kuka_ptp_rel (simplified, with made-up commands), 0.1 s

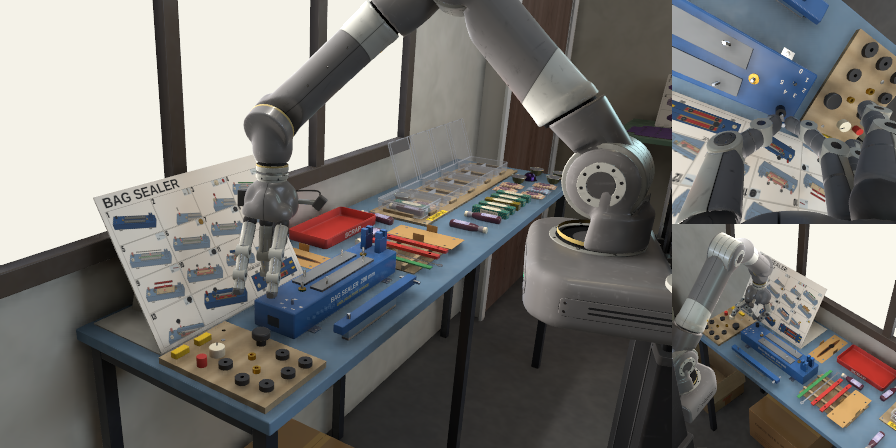R joints 14 38 17 99 -23 53 -105, 624 8 103, -1 7 -100, -12 99 7, 2, tips 0 -15 176, 30 103 172, 0 10 178, -30 103 172. Torso joints 770. Base. Camera 196 1032 595, 27 -90 -34, -96 -29 3

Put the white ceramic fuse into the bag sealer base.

PTP_REL {A1 0.20, A2 0.38, A3 0.11, A4 -0.04, A5 0.19, A6 -0.44, A7 -0.07}
GRIP(0.1)
